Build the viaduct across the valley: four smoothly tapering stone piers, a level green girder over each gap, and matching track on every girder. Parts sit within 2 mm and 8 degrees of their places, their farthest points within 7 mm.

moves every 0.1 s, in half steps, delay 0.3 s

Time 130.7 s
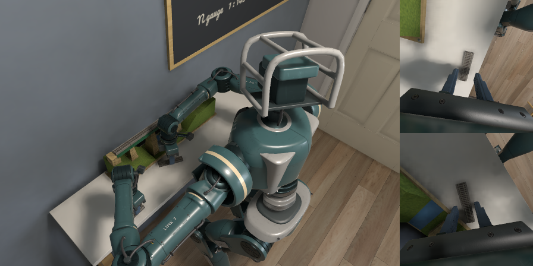C549 R474757433500600499532499405037e527690486 L444751373500600500578499437037e464684302

R500502500
R500500500500500500463
hold
hold
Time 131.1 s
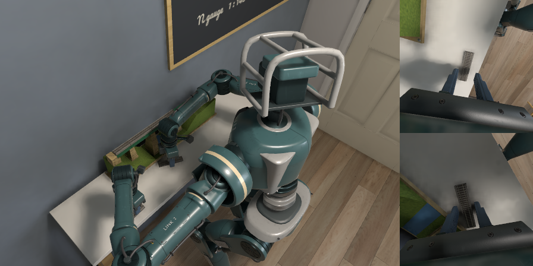C549 R474760433500600499532499405037e527692486 L444751373500600500578499437037e464684302

hold
R500498500
R500488500
R501476502500498500500
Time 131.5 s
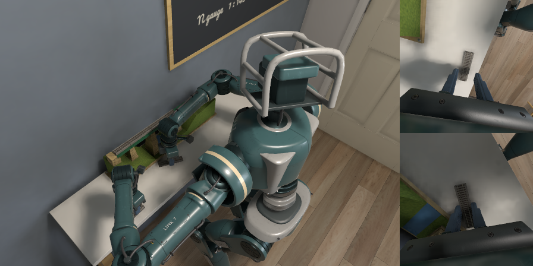C549 R474760433500600499532499405023e527692486 L444751373500600500578499437037e464684302

R515458510500494500500
R533444518500488500500e522464538
R550434527500484500500e530452548
R559432535500482500500
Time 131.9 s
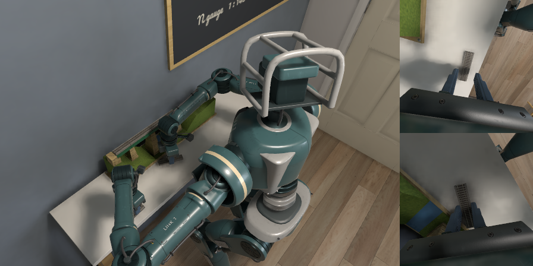C549 R474757433499600499533499406023e527691486 L444751373500600500578499437037e464684302

R557430548499482498500
R549430557499482498500
R532432567501480497500
R516436576502480499500
